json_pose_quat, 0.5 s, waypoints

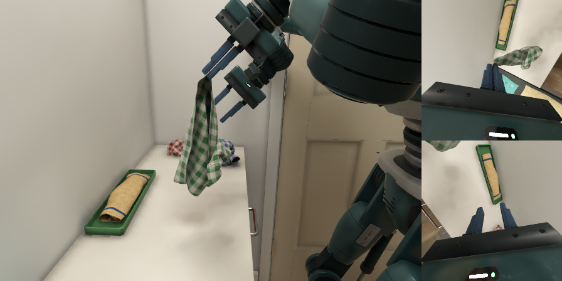R 464 -80 1036, 71 8 -70, 70 -1 72, 36. L 461 116 1162, 70 -8 -71, -71 1 -70, 2. Base. Camera 397 663 1208, 11 -94 -32, -99 -12 0
{"right": {"position": [0.464, -0.080, 1.036], "rotation": [0.248, 0.644, 0.658, 0.301], "gripper": 0.036}, "left": {"position": [0.461, 0.116, 1.162], "rotation": [0.244, -0.640, 0.666, -0.295], "gripper": 0.002}, "base": [0.000, 0.000, 0.000]}

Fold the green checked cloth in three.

{"right": {"rotation": [0.244, 0.646, 0.659, 0.297]}, "left": {"rotation": [0.242, -0.641, 0.666, -0.295], "gripper": 0.000}}
